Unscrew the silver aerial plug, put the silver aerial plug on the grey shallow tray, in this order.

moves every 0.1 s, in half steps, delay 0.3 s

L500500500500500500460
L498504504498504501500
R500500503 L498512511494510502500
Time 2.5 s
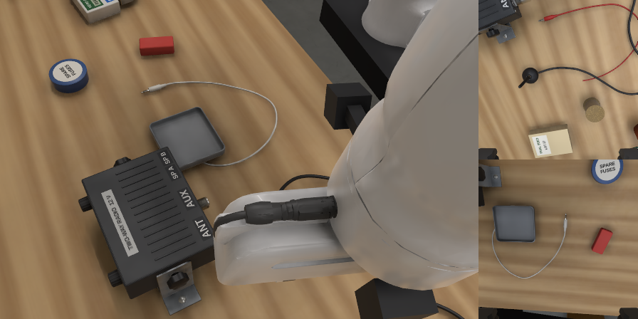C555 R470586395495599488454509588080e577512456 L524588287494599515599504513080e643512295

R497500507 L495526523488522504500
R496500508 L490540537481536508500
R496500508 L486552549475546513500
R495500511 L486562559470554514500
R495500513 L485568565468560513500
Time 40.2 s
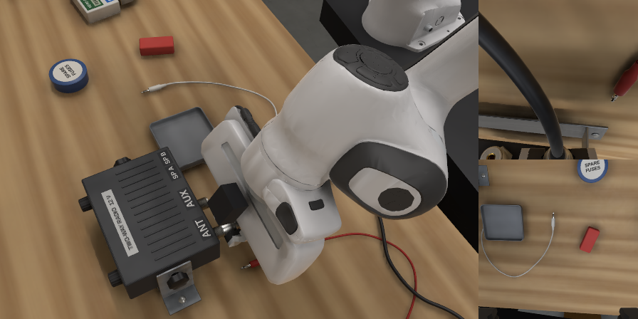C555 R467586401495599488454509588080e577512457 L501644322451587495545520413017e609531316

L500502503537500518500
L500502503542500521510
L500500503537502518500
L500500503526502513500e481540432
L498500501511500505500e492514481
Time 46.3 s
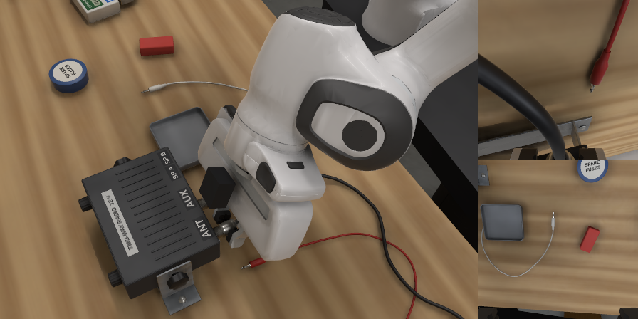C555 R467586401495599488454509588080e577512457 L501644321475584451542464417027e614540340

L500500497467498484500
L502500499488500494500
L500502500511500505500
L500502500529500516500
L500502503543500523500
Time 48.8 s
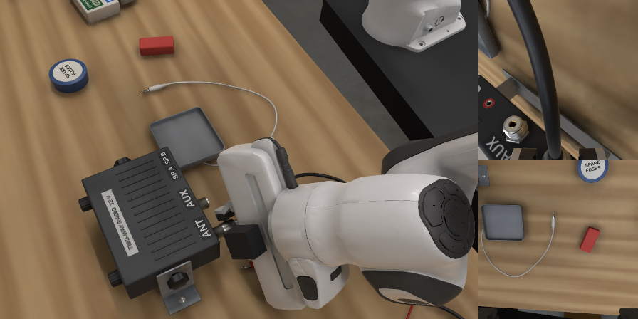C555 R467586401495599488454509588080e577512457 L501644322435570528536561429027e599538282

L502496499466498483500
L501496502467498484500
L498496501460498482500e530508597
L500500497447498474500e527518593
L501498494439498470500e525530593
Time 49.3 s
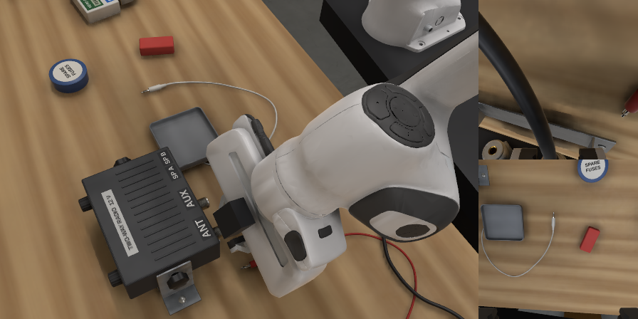C555 R467586402495599488454509588080e577512457 L501644322450587499544523413027e609531317

L502496499434500469500
L502496496430500467500
L500496497435500468500
L502498499443500472473
L502500496456498480500
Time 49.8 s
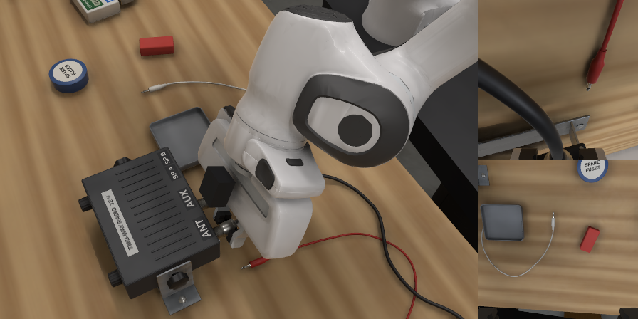C555 R467586401495599488454509588080e577512457 L501644321473585454543468415027e613537336

L501500502472498488500
L500502500493500497500
L500504500513500505500
L498502501533500516500
L500504503546502524500
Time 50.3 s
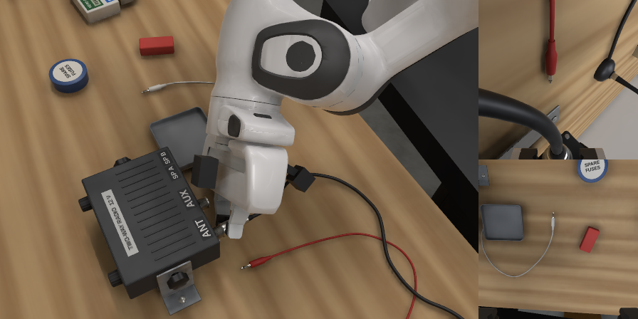C555 R467586402495599488454509588080e577512457 L501643321488564424533430436025e611551349

L500504503558502530500
L498504504566500531500
L498504504564500531500
L499504506557500528500
L498504504550500526500
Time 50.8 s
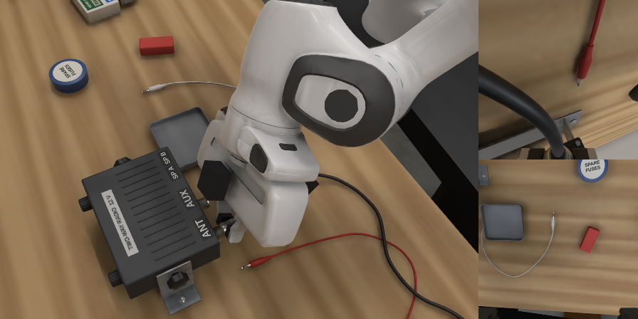C555 R467586402495599488454509588080e577512457 L501643321469587462545478413017e613536335

L500504503542500521500
L500504503534500517500
L500504503530500515500
L498504501530500515500
L500504503537502518500
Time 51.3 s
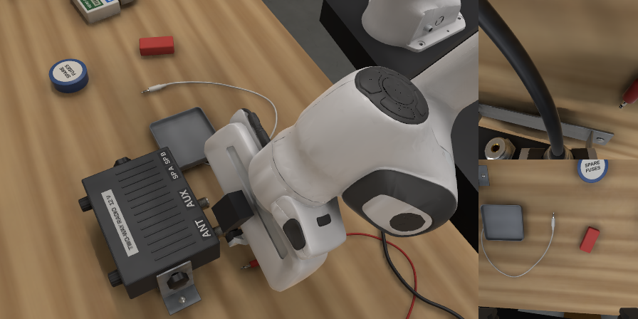C555 R467586401495599488454509588080e577512457 L501643322448586501544527415017e609531316

L500504503545502522510e463544379
L500502503538500519500e470548403
L500500503526500513500e480540431
L500500503515502507500e488526462
R500500500
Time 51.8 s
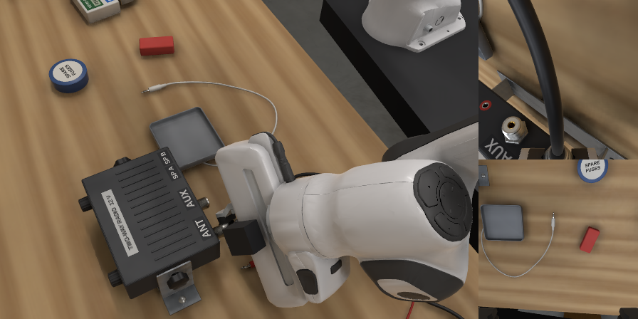C555 R467586401495599488454508588080e577512457 L501643323433569529535563431017e601536288

L498500501500500500500
L499502498
hold
hold
R500500500 L500500500492500496500
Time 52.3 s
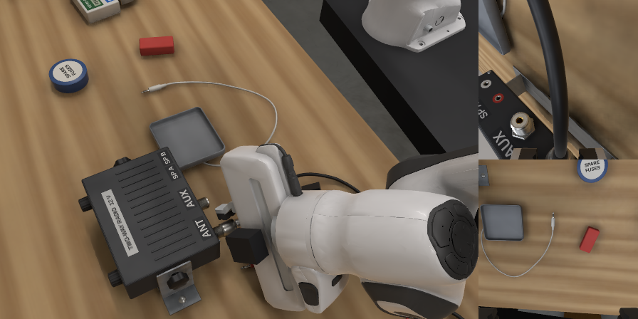C555 R467586402495599488454509588080e577512457 L501643323431563535532571438027e598541278

L500502500480500490500
L500502500466500483500
L500502497455500478500
L502496499458500479500
L503496500463498480500
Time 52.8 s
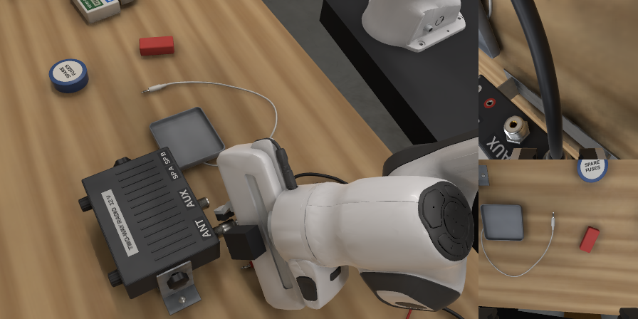C555 R467586402495599488454509588080e577512457 L501644323434570529536562430027e599539282

L503498498464496481500
L502494503466498483500e533498604
L500494503458498479500e531506596
L501500494443498472500e528518598
L502496499434500469500
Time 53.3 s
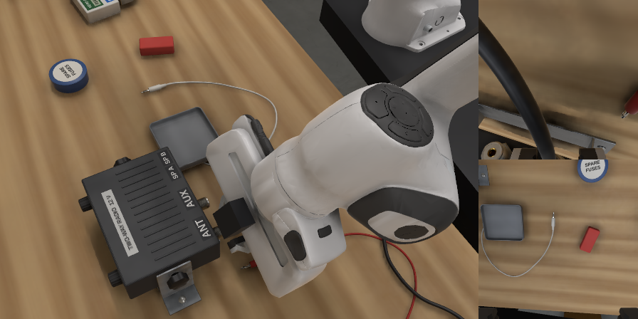C555 R467586402495599488454509588080e577512457 L501644322450586501544526414027e607531311

L500494497430500467500
L500496497430500467500
L502496499437500471500
L502498499448500476473
L502500499460498482500
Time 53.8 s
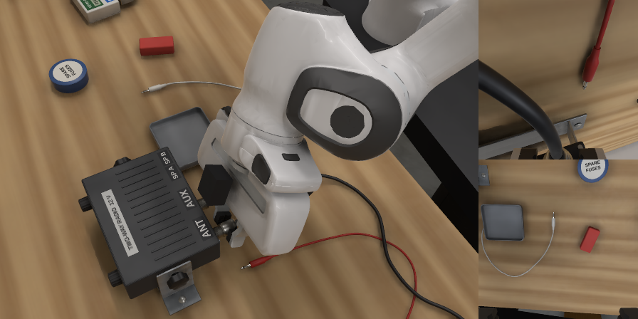C555 R467586401495599488454509588080e577512457 L501644321475584451542464417027e613537336

L503502500477500489500
L500502500500500500500
L500502500520500510500
L498504501536500519500
L498504501550500526500
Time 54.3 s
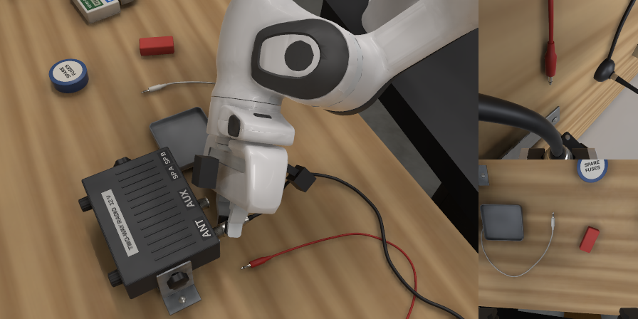C555 R467586402495599488454509588080e577512457 L502643321488564424533431436017e611550347

L497506502561500530500
L498506504568500533500
L498506504568500533500
L498506504565500532500
L498504504551500527500
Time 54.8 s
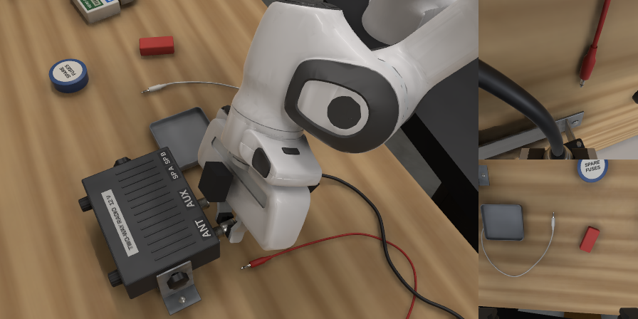C555 R467586402495599488454509588080e577512457 L501643321470586459544475414017e613538337

L498504504536500519500
L500504503530500515500
L500504503532500517500
L498504501534500517500
L498504504537500518500
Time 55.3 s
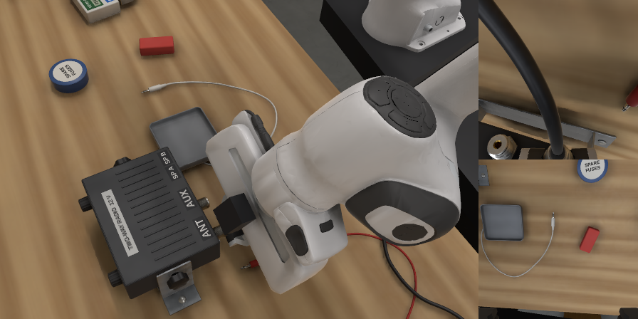C555 R467586402495599488454509588080e577512457 L501643322447584504543532416017e608530312

L497502502538500519510e469546392
L497502502532502517500
L498502501519502509500
L498502501499500498500
L498500501481500491500
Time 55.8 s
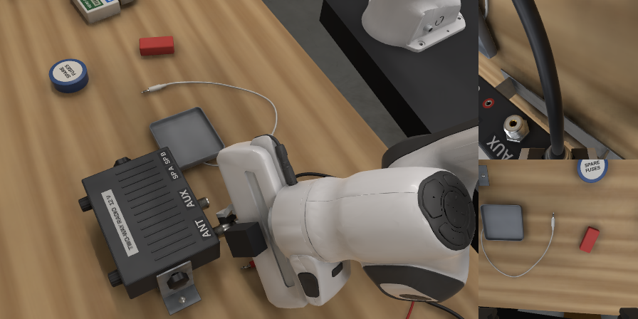C555 R467586402495599488454508588080e577512457 L501643323433567531535566433018e600537284

L501502502468500483500
L503502498460500479500
L502498499462500481500
L500496500466498483500
L502498499467496482500
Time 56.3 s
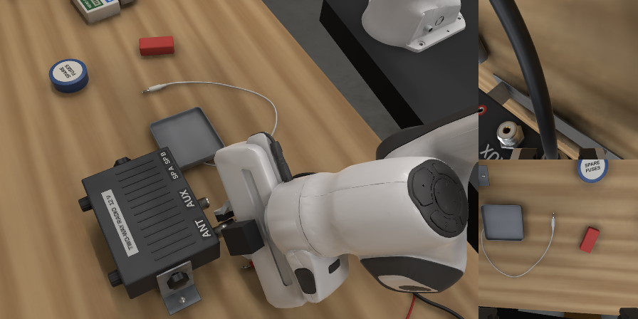C555 R467586401495599488454509588080e577512457 L501644322438575523538554425027e600536287

L501496502468498483500
L500494500463498482500e533506597
L502500496451498476500e530516597
L500498497441500473500
L500496497435500468500
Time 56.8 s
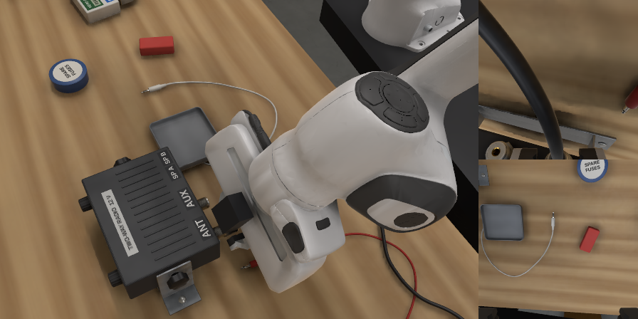C555 R467586402495599488454509588080e577512457 L501644322452587497544522413027e608531315

L502496496430498467500
L502496499432500470500
L502496499440500471473
L501496494454498476500
L502500499467500484500
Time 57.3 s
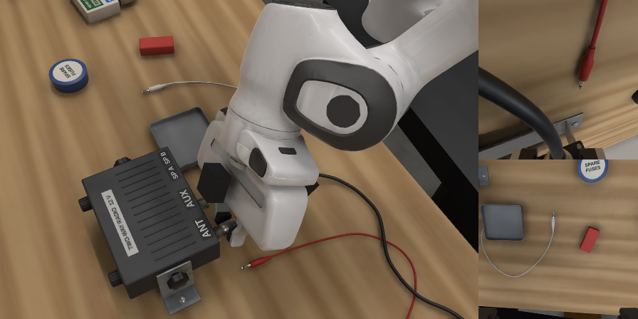C555 R467586401495599488454509588080e577512457 L502644321477581447541459419027e614539339

L501500502485500493500
L500502500506500505500
L499502498528500515500
L500502500542500521500
L498504504554500528500
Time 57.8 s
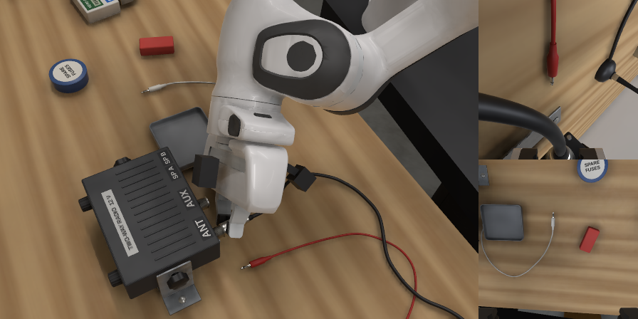C555 R467586402495599488454509588080e577512457 L502643321488565425533431435027e612551349

L498504504564500531500
L498504504565500532500
L499504506560502529500
L499504506553500526500
L498502504545500522500
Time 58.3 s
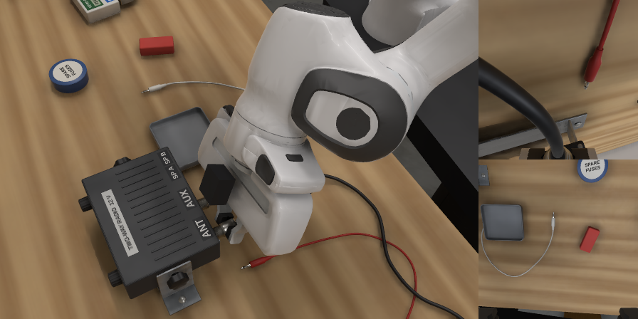C555 R467586402495599488454509588080e577512457 L501644321468587463545480413017e614537337

L500504503537500518500
L500504503530500515500
L500502503530500515500
L498502501534500517500
L500502503541500520500e465536385
